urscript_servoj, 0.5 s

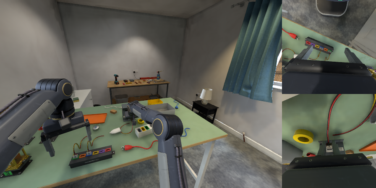R joints 7 33 -4 63 -27 47 16, 669 -405 37, 54 -19 -82, 34 94 0, 20. L joints -45 38 -7 44 -12 111 36, 446 -14 202, 0 0 -100, 0 100 0, 110. Torso joints 281. Base. Camera 48 -56 517, 76 -55 -34, -59 -81 0
servoj([0.1174, 0.5713, -0.0732, 1.1060, -0.4738, 0.8162, 0.2847]) # right
rq_move(209) # right
servoj([-0.7790, 0.6581, -0.1166, 0.7615, -0.2150, 1.9411, 0.6223]) # left
rq_move(0) # left
set_torso([0.281])
set_base([0.000, 0.000, 0.0000])

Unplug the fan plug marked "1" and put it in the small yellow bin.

servoj([0.1322, 0.5710, -0.0520, 1.1132, -0.4917, 0.8116, 0.2947]) # right
rq_move(255) # right
servoj([-0.7795, 0.6524, -0.1190, 0.7805, -0.2133, 1.9276, 0.6235]) # left
set_torso([0.317])
set_base([0.000, 0.000, -0.0001])
